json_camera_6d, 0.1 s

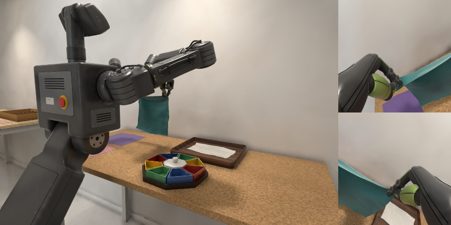R -25 -97 1129, 7 93 37, 50 -35 79, 0, tips 13 58 120, 23 44 124, 6 65 123, -10 43 56, -22 42 51. L -199 -114 1248, 18 94 30, -52 35 -78, 0, tips 13 -44 120, 22 -42 123, 7 -53 122, -10 -43 56, -22 -41 51. Base. Camera 386, 1 -99 -14
{"right": {"position": [-0.025, -0.097, 1.129], "rotation": [-0.864, -0.128, 0.487, 0.499, -0.353, 0.791], "gripper": 0.000, "thumb": [0.013, 0.058, 0.120], "index": [0.023, 0.044, 0.124], "middle": [0.006, 0.065, 0.123], "ring": [-0.010, 0.043, 0.056], "little": [-0.022, 0.042, 0.051]}, "left": {"position": [-0.199, -0.114, 1.248], "rotation": [0.838, 0.015, -0.546, -0.516, 0.349, -0.782], "gripper": 0.000, "thumb": [0.013, -0.044, 0.120], "index": [0.022, -0.042, 0.123], "middle": [0.007, -0.053, 0.122], "ring": [-0.010, -0.043, 0.056], "little": [-0.022, -0.041, 0.051]}, "base": [0.000, 0.000, 0.000]}

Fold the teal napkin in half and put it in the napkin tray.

{"right": {"position": [-0.025, -0.097, 1.129], "rotation": [-0.864, -0.128, 0.487, 0.499, -0.354, 0.791], "gripper": 0.000, "thumb": [0.020, 0.079, 0.106], "index": [0.017, 0.030, 0.116], "middle": [0.005, 0.055, 0.119], "ring": [-0.010, 0.043, 0.056], "little": [-0.022, 0.042, 0.051]}, "left": {"position": [-0.199, -0.114, 1.248], "rotation": [0.838, 0.015, -0.545, -0.516, 0.348, -0.783], "gripper": 0.000, "thumb": [0.019, -0.063, 0.110], "index": [0.018, -0.032, 0.117], "middle": [0.005, -0.043, 0.117], "ring": [-0.010, -0.042, 0.056], "little": [-0.021, -0.041, 0.051]}, "base": [0.000, 0.000, 0.000]}
